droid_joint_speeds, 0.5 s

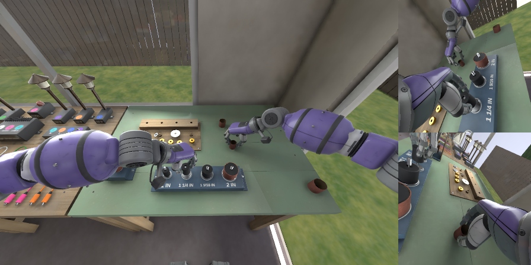R joints 83 49 -80 87 90 -43 -31, 528 -162 34, 0 0 -100, 50 86 0, 24, tips 15 28 124, 24 66 125, 6 68 125, -10 40 65. L joints 79 51 -81 132 43 -59 34, 377 49 89, 0 0 -100, -64 77 0, 25, tips 15 -27 124, 24 -67 125, 6 -68 125, -10 -43 56. Torso joints 463. Base. Head 0 48. Camera 150 0 528, 67 0 -74, 0 -100 0

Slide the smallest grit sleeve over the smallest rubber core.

[0.00, 0.00, 0.00, 0.00, 0.00, 0.00, 0.00, 0.93, 0.000, 0.007, -0.003, 0.000, -0.005, -0.003, 0.000, -0.005, -0.003, 0.000, 0.000, -0.008, -0.05, -0.01, -0.02, -0.04, -0.06, 0.04, -0.01, 0.89, 0.000, 0.000, 0.000, 0.000, 0.000, 0.000, 0.000, 0.000, 0.000, 0.000, 0.000, 0.000, 0.000, 0.000, 0.000, 0.000, 0.00, 0.00]
